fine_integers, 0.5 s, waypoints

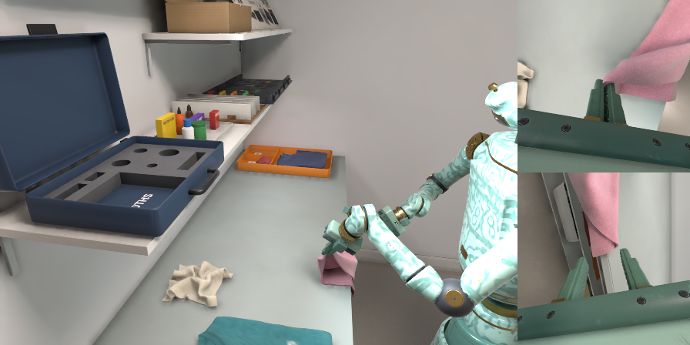R 436 -143 852, 78 21 -59, 60 5 80, 46. L 597 103 918, 46 -31 -83, -87 1 -49, 3. Base. Camera 611 1116 1606, 19 -91 -38, -98 -20 0
43612,-14267,85203,15791,18381,10115,4578,59651,10303,91844,-19407,21293,-8565,296,0,0,0

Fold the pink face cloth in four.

44371,-14173,82478,14243,17136,10853,4978,62716,10040,90890,-19697,21503,-8290,475,-15,-2,0
